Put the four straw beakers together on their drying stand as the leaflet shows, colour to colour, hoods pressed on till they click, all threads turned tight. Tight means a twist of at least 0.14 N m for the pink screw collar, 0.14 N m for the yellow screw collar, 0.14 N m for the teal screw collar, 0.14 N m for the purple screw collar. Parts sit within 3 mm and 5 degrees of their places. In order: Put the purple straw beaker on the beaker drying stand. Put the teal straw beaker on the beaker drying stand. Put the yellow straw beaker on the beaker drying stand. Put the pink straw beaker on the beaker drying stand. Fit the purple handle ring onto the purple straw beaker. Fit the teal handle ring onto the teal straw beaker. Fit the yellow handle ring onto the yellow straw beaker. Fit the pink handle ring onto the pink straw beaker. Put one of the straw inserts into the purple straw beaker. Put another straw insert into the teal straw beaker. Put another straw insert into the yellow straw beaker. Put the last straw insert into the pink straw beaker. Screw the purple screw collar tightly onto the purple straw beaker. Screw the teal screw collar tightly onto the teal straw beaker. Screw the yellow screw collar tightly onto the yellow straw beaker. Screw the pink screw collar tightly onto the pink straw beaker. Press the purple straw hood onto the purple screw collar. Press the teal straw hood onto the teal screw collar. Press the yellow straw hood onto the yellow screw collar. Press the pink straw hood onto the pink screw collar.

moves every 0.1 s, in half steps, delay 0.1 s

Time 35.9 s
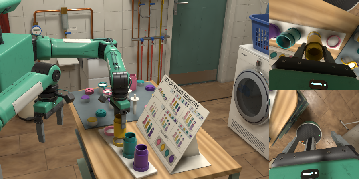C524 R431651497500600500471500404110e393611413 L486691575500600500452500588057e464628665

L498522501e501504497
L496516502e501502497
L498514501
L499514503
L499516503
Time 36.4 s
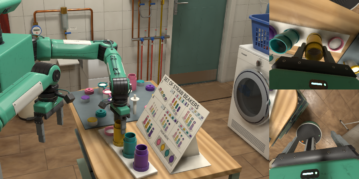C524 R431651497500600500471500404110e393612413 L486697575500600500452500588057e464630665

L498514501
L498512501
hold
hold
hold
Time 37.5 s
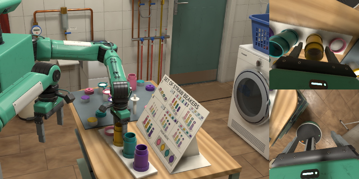C524 R431651497500600500471500404110e393612413 L486701575500600500452500588076e464632665

L499474503
L497452504
L498430508
L499422523
L502424551e486460542
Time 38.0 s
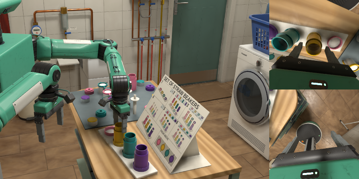C524 R431651497500600500471500404110e393611413 L486690575500600500452500588076e464627667

L503438578e474460566
L504452597
L504468609
L506474610
L505484611
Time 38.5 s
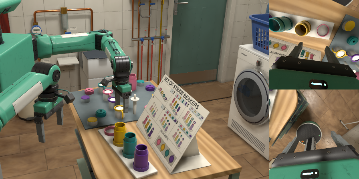C524 R431651497501600500471500404110e392611413 L488677598500600499452501588076e454620688

L505488611
L505492611e442492570
L505494611
L506496610
L505498611
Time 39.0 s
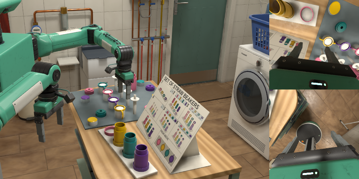C524 R431651497500600500471500404110e392611413 L490675626500600499452500588076e437619707

L506500613
L506500613
L506502613e442496540
L506502613e444496535
L506500610e448498530
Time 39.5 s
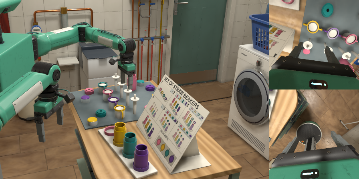C524 R431651497500600500471500404110e393611413 L492675655500600499452500588076e420619719

L506500610e451500526
L506500610e455500522
L505502611e460500519
L505500611
L505500611
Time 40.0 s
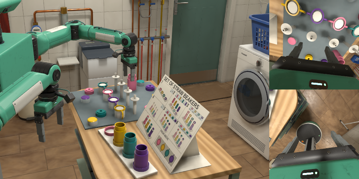C524 R431651497500600500471500404110e393611413 L494676681499600499453500588076e410619724

L506500608
L505502611
L506502610
L506504608
L505512599
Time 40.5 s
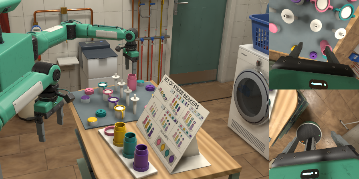C524 R431651498500600500471500404110e393611413 L496677713499600499453501588076e403620727

L502520585
L502524560
L501524536
L500518513
hold
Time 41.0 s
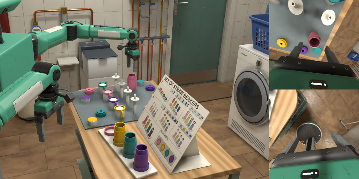C524 R431651498500600500471500404110e393611413 L497683730499600499452500588076e404621726

hold
hold
L497498499
hold
L498498496
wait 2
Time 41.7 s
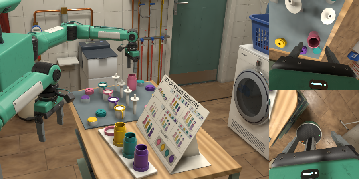C524 R431651498500600500471500404110e393611413 L497683730499600500452500588076e404621726

L498498496
hold
hold
L497510499e504496500
L499526498e505498497
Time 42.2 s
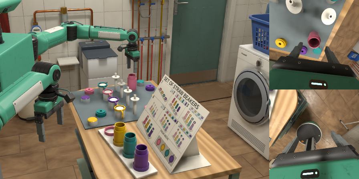C524 R431651498500600500471500404110e393611413 L497683730499600500452500588076e404621726

L499544498
L499558498
L497562499
L499552498
L498536496
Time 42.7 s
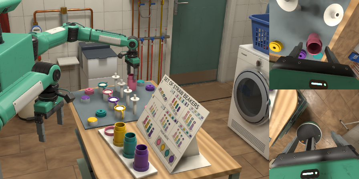C524 R431651498500600500471500404110e393611413 L497697730499600500452500588076e406624726

L498524496
L497510499
hold
hold
hold
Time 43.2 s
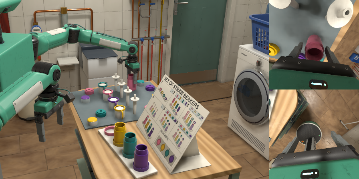C524 R431651498500600500471500404110e393611413 L497702730499600500452500588076e406624725

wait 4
L499496498502500499460
L499496498502500499460
L497496499500500500460
L496496497500500500490
L497488499500500500490
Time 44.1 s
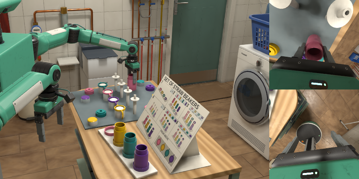C524 R431651498500600500471500404110e393611413 L497702730500600500452500588057e406624725

L497472499500500500490
L497446499
L498418496
L496398488
L492390477
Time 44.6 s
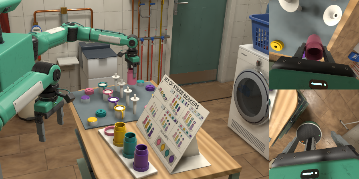C524 R431651498500600500471500404110e393611413 L497689730500600500452500588057e405622726

L489392458
Re501500502 L489404440e496480502
L485418422e498480501
L481434406
L480454395
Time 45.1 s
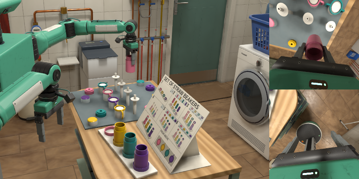C524 R431651498500600500471500404110e393611413 L494664713500600500452500588057e402617727

L481470388
L480482386
L479490384
L477498385
L479504384e534496487
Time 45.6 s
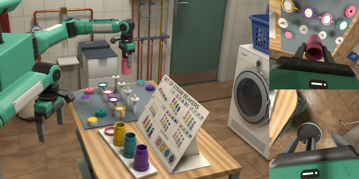C524 R431651498500600500471500404110e393611413 L489659684500600501452499588057e406617725

L480508386e541494483
L479512384e546496480
L480516386e550500478
L479518389e554504474
L479522389e558504469
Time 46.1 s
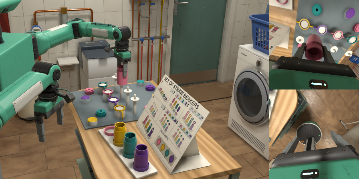C524 R431651497500600500471500404110e392610413 L484663655500600500452500588057e418616720

L479524389e565504461
L479524389e568506457
L480526390e570506449
L480528390e572510444
L480530390e572510439
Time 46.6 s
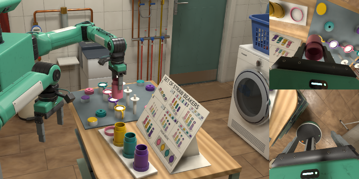C524 R431651497500600500471500404110e392611413 L480670629500600500452499588057e432617711

L481532392e571512433
L479534393e568516428
L482538403e562518429
L486542419e549522435
L488544443
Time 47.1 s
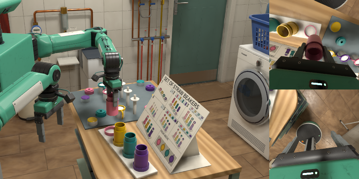C524 R431651497501600500471500404110e392611413 L475679602500600501452499588057e449620694

L493534470
L495526491
hold
hold
L498498501
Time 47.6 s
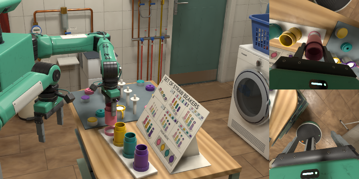C524 R431651497500600500471500404110e392611413 L474686596500600500452500588057e454625687

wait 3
L497500504
hold
L497500504
hold
hold
L498508501
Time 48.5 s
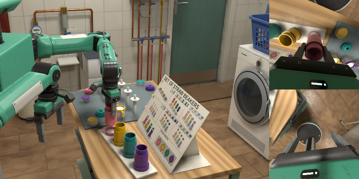C524 R431651497500600500471500404110e392611413 L474686597500600500452500588057e454625687

L498522501
L498534501
L499536503
L499530503
L498522501
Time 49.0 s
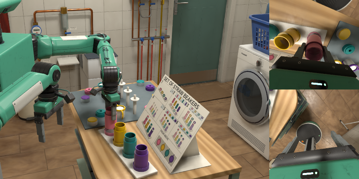C524 R431651497500600500471500404110e392611413 L474693597500600500452500588057e453629687

L497516499
L498514501
L498514501
L498514501
L498514501
